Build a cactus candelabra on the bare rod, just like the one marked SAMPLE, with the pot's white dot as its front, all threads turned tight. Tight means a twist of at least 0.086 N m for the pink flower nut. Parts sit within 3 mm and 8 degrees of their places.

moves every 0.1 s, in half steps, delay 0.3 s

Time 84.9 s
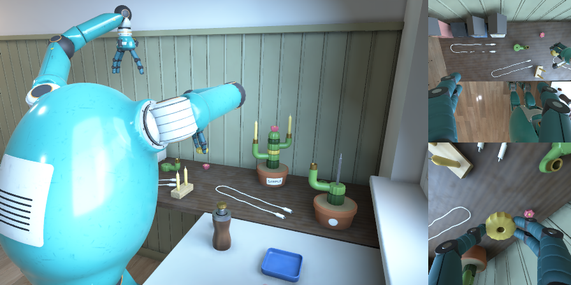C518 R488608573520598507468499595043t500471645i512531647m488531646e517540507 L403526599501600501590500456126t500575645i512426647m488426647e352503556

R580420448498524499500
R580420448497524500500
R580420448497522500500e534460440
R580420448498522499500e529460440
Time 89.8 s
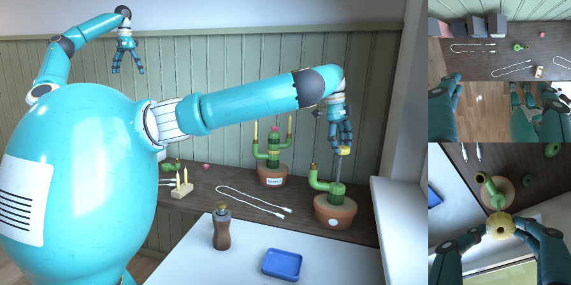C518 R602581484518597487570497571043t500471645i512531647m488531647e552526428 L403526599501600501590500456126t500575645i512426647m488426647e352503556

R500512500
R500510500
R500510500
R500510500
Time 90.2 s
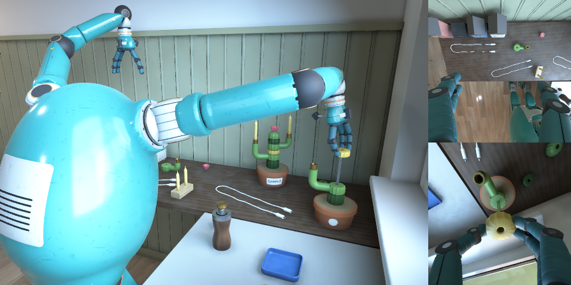C518 R602583484518597487570497571043t500471645i512531647m488531647e553527428 L403526599501600501590500456126t500575645i512426647m488426647e352503556

R500510500
R500512500
R500510500
hold
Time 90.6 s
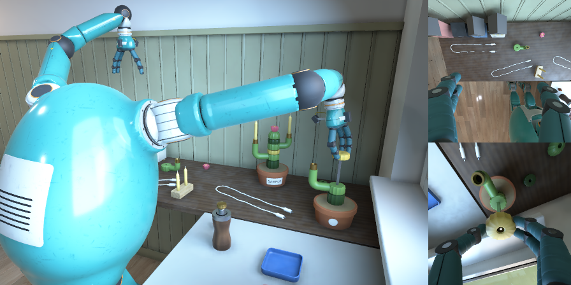C518 R602586484518597487570497571043t500471645i512531647m488531647e553527428 L403526599501600501590500456126t500575645i512426647m488426647e352503556

hold
R500500500
R498510499497500497500
R497524500494502495500
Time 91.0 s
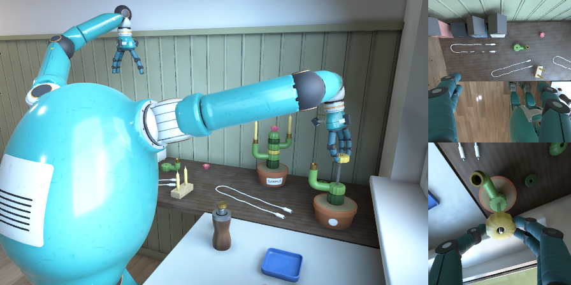C518 R602587484518597487570497571043t500471645i512531647m488531647e553528428 L403526599501600501590500456126t500575645i512426647m488426647e352503556

R499538502491502492500
R499550502489500491500
R497554500488500489500
R497554500491500489500
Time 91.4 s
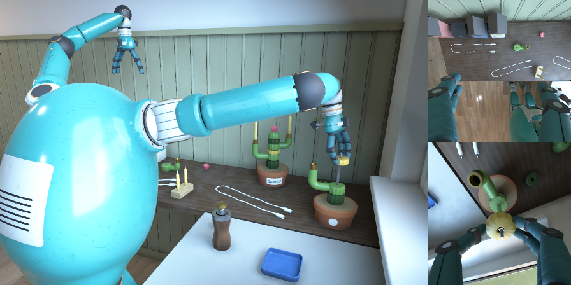C518 R602591484521596484571497570043t500471645i512531647m488531647e553528429 L403526599501600501590500456126t500575645i512426647m488426647e352503556

R497552500495500493500
R498548499497500497500
R498538499
R498528499
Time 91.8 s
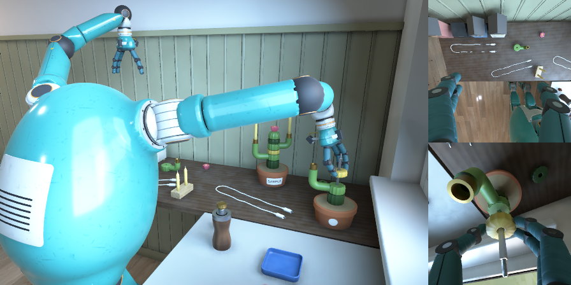C518 R602602484528593477571496571043t500471645i512531647m488531647e554531432 L403526599501600501590500456126t500575645i512426647m488426647e352503556

R498516499
R498508499
hold
hold
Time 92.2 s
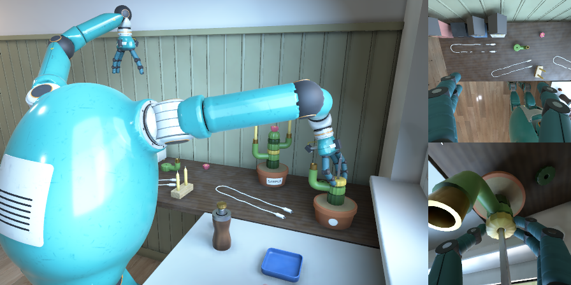C518 R602609484529593476571496571043t500471645i512531647m488531647e554534433 L403526599501600501590500456126t500575645i512426647m488426647e352503556

Rt500517495i500486497m500486497
R498502499t500503500i500497500m500497500
Rt500499500i500501500m500501500
Rt500497500i500502500m500502500
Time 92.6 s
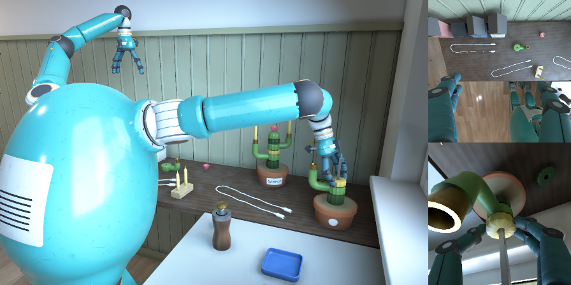C518 R602609484529593476571496571043t500471645i512531647m488531647e555534433 L403526599501600501590500456126t500575645i512426647m488426647e352503556

Rt500497500i500503500m500503500
Rt500493500i500505500m500505500
Rt500492500i500508500m500507499
Rt500493500i500505500m500504499
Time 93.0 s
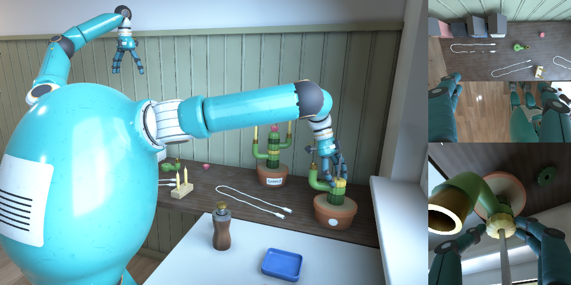C518 R602609484529593476571497571048t500469645i512534647m488534647e555534433 L403526599501600501590500456126t500575645i512426647m488426647e352503556

Ri500502500
R502496501 L500500497
R502480501 L506496481500504500500
R499458502 L514492459500508500500e488482484
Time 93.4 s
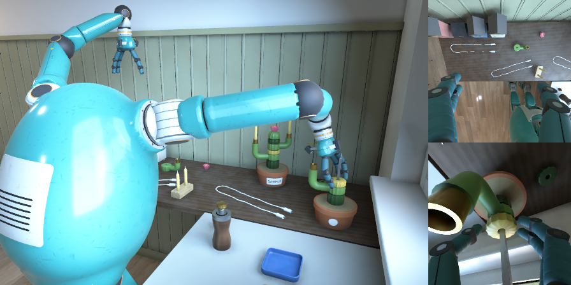C518 R602609483528593476571497571062t500461645i512540647m488540647e555534433 L403526599501600501590500456126t500575645i512426647m488426647e352503556

R493436505 L524486428500514500500e481466473
R487424512 L532482403500520500500e481468473
R472428529 L535478390500522500500e487474478
R452448543 L536482393498522499500e496480483
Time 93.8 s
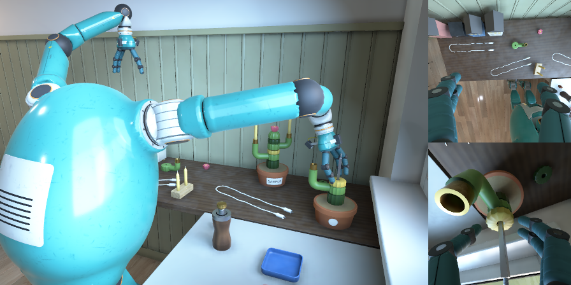C518 R602603484528593476571497571062t500460645i512540647m488539647e554533433 L405525593500600501588500452126t500575645i512426647m488426647e351501554

R438456546 L532482406498520499500
R427460537 L526486422497516500500
R414462528499500502500 L519488442497512500500
R405472523 L512492462500508500500
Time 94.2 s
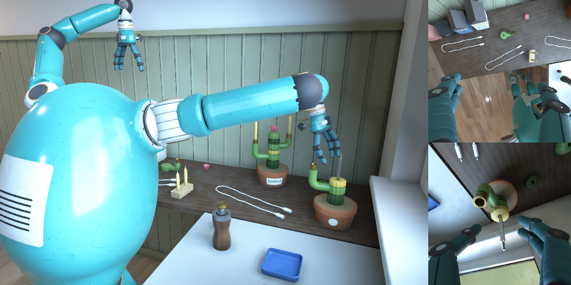C518 R594589491529593476571497571062t500460645i512540647m488539647e554529434 L413521571501600501579500439126t500575645i512426647m488426647e348495549

R409510519497500503500 L507496483500504500500
R420554515
R443588511497502503500e503518524 L502502501
R465602506e504520522
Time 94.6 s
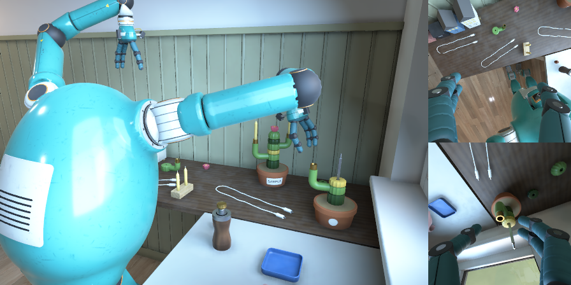C518 R575582497529593476570497571062t500460645i512540647m488539647e553527436 L416519559500600501574501433126t500575645i512426647m488426647e349492547

R478594504500500503500
R483576501
R487554502
R492536501499500502500
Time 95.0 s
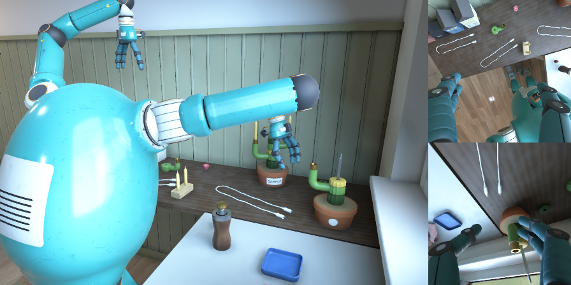C518 R564601498527593474571499571062t500460645i512540647m488539647e554531441 L417519559500600501574500433126t500575645i512426647m488426647e350493548

R497518500
R499506502
hold
hold
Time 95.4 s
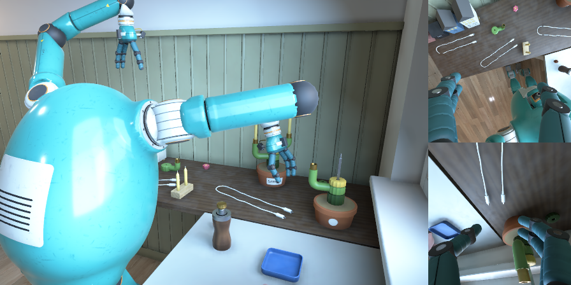C518 R562612499526593473571500571062t500460645i512540647m488539647e555535444 L417519559501600501574500433126t500575645i512426647m488426647e350492548

hold
B505504495
B515510486
B526517476
B535524468
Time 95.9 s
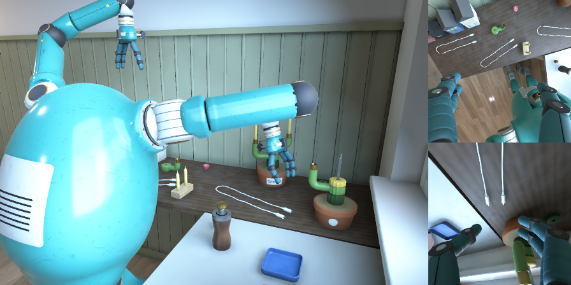C518 R562612499526593473571500571062t500460645i512540647m488539647e555535444 L417519559501600501574500433126t500575645i512426647m488426647e350492548

B542528462
B546530459
B547531458
B545530458
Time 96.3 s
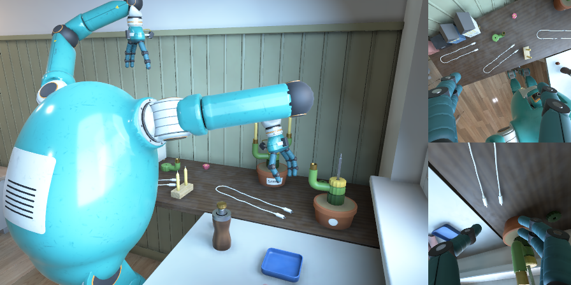C518 R563612501524593471576500565062t500460645i512540647m488539647e552535447 L424519573501600501568500427126t500575645i512426647m488426647e355492563

B542527461
B535523468
R501500496 B527518476
B516511485
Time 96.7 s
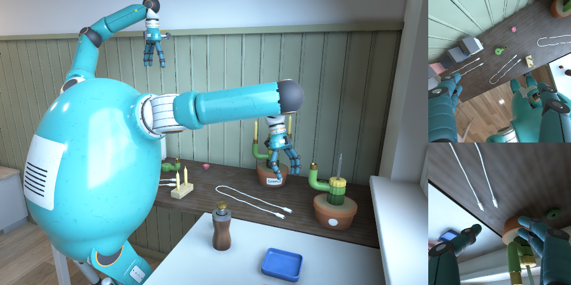C518 R566612507520593468584500555062t500460645i512540647m488539647e549535453 L437519596501600501559500419126t500575645i512426647m488426647e367492594

B506504494
hold
hold
hold
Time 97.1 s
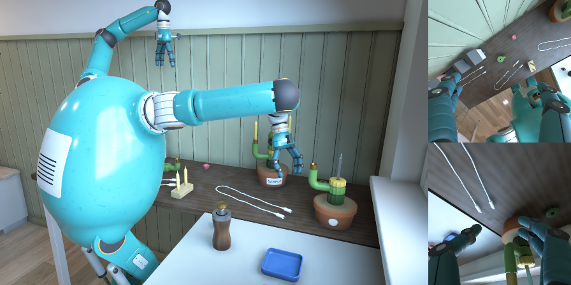C518 R568612509518593467587500549062t500460645i512540647m488539647e547535458 L445519607501600500553500415126t500575645i512426647m488426647e377492612

hold
hold
hold
R497500500
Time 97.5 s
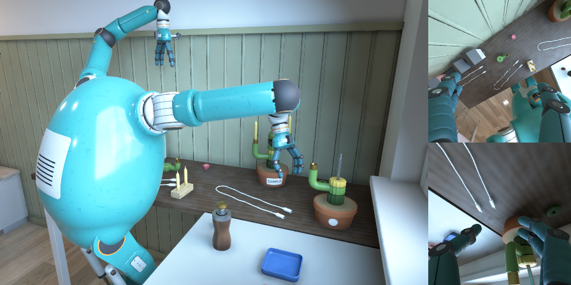C518 R568612508518593467587500549062t500460645i512540647m488539647e547535457 L444519605501600501553500415126t500575645i512426647m488426647e377492612

R484500512500498500500
R465500525500494500500t500499500
R438500544502490501500
R417500558502488501500i500501500m500501500
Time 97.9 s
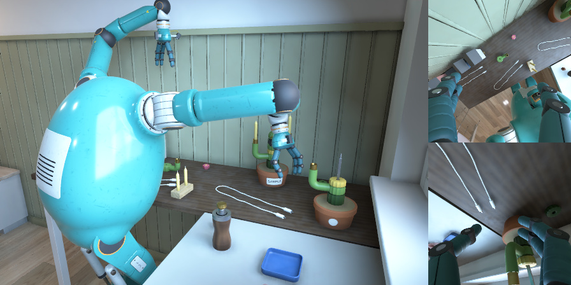C518 R568612508518593467587500549062t500460645i512540647m488539647e547535458 L444519605501600501553500415126t500575645i512426647m488426647e377492612

R404500567502488501500
R398500573502486501500t500499500e506508578
R397500575502486501500e501506589
R398498573502486501500t500499500i500501500m500501500
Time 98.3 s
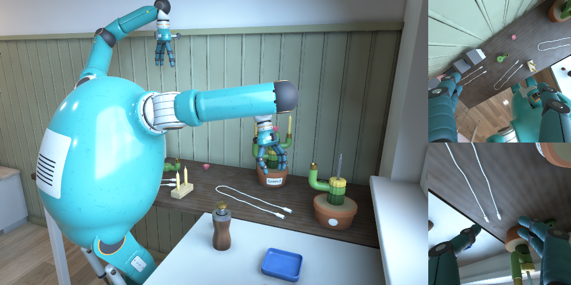C518 R553612519521593470583500556063t500459645i512540647m488540647e548537464 L444519605501600501553500415126t500575645i512426647m488426647e377492612

R397498572502486504500t500499500
R397502572502484504500t500499500i500501500m500501500
R398500570502484501500m500501500
R397500572502486501500t500499500i500501500m500501500e464510607
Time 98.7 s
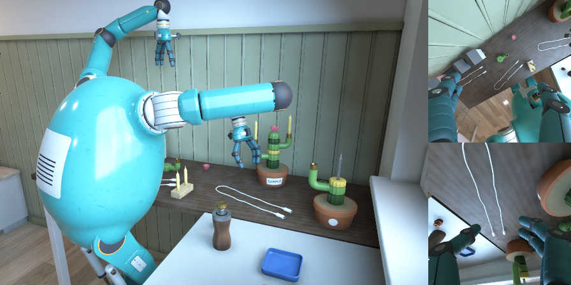C518 R531612535523593473576500565065t500459645i512540647m488540647e548539483 L444519605501600501553500415126t500575645i512426647m488426647e377492612

R398500573502486501500m500501500e454506606
R398500573502486501500t500499500i500501500m500501500e447508603
R397500572503486503500i500501500m500501500e438510597
R397500572502484504500t500499500i500502500m500502500
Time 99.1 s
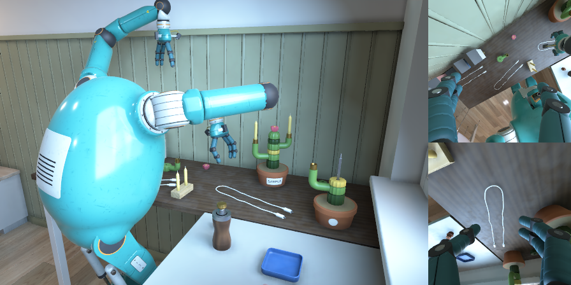C518 R509612550525594476569500573066t500458645i512541647m488541647e542542505 L444519605501600501553500415126t500575645i512426647m488426647e377492612

R400502572502484504500t500499500
R398506570503486503500t500498500
R398510570503486503500t500499500
R400514572502484501500t500499500i500501500m500501500
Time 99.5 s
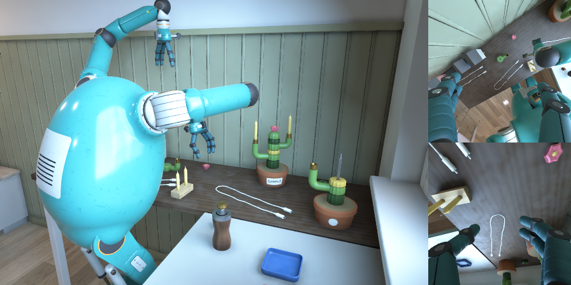C518 R487612566526594480560501580068t500457645i512542647m488542647e529545527 L444519605501600501553500415126t500575645i512426647m488426647e377492612

R400518572502484501500e396510560
R401522570503484503500t500499500m500501500e391510551
R404526567503486503500
R409528564503486503500
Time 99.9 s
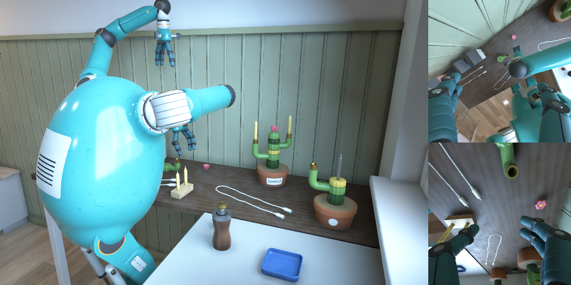C518 R465614582527595483551501586070t500456645i512543647m488543646e509548543 L444519605501600501553500415126t500575645i512426647m488426647e377492612

R421528556503486503500
R438522546504490501500t500499500i500501500m500501500
R457516534503492500500
R472510523
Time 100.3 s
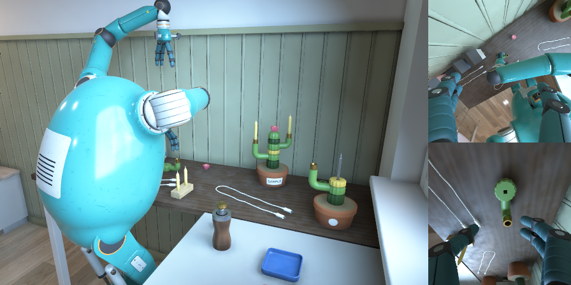C518 R444620596527595487541501591071t500455645i512543647m488544646e484552552 L444519605501600501553500415126t500575645i512426647m488426647e377492612

R487504512
hold
hold
hold
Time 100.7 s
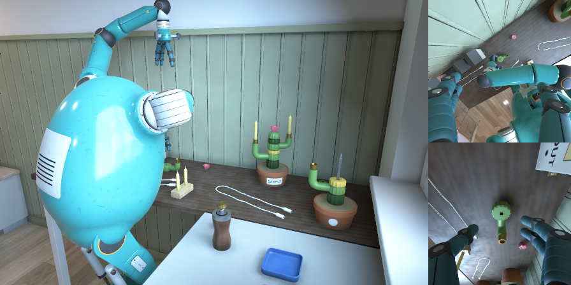C518 R435623602527595489537501593072t500455645i512544647m488544646e468555554 L444519605501600501553500415126t500575645i512426647m488426647e377492612

hold
R507516498t500501500m500499500
R514532496t500503500i500497500m500497500
R520546496t500506500i500496500m500496500
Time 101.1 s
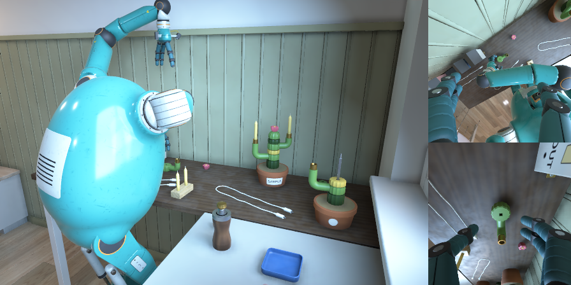C518 R435623603527596489537500593072t500455645i512544647m488544646e467555554 L444519605501600501553500415126t500575645i512426647m488426647e377492612

R521556494t500503500i500497500m500497500
R514558496502502501500t500506500i500496500m500495500e508526497
R508554497t500499500i500499500m500499500
R503542497i500501500m500501500
